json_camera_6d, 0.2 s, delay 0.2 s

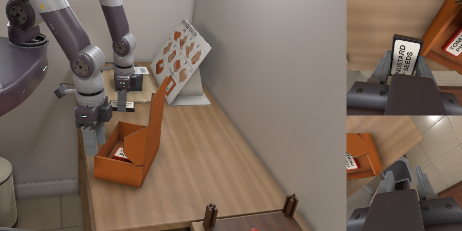R -198 74 995, -1 88 48, -21 47 -86, 44. L -181 -41 1380, -10 85 52, 5 52 -85, 51. Base. Camera 788, 11 -86 -49
{"right": {"position": [-0.198, 0.074, 0.995], "rotation": [0.977, 0.114, -0.180, -0.212, 0.466, -0.859], "gripper": 0.044}, "left": {"position": [-0.181, -0.041, 1.380], "rotation": [0.993, 0.060, 0.100, 0.054, 0.525, -0.850], "gripper": 0.051}, "base": [0.000, 0.000, 0.000]}

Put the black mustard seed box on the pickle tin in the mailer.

{"right": {"position": [-0.198, 0.074, 0.995], "rotation": [0.977, 0.114, -0.179, -0.212, 0.468, -0.858], "gripper": 0.044}, "left": {"position": [-0.149, 0.025, 1.279], "rotation": [0.983, 0.166, -0.083, -0.155, 0.494, -0.855], "gripper": 0.047}, "base": [0.000, 0.000, 0.000]}
